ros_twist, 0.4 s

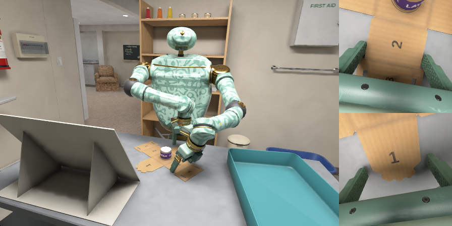R 420 104 21, 0 -1 -100, -51 -86 1, 102. L 566 134 15, -22 -38 -90, -86 51 0, 97. Base. Camera 1225 258 441, -92 -26 -29, -28 96 3

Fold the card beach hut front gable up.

right_twist: {linear: {x: 0.004, y: 0.001, z: -0.021}, angular: {x: 0.00, y: 0.00, z: 0.00}}
right_gripper: {position: 0.102}
left_twist: {linear: {x: 0.000, y: 0.000, z: 0.000}, angular: {x: 0.00, y: 0.00, z: 0.00}}
left_gripper: {position: 0.095}
cmd_vel: {linear: {x: 0.000, y: 0.000}, angular: {z: 0.000}}
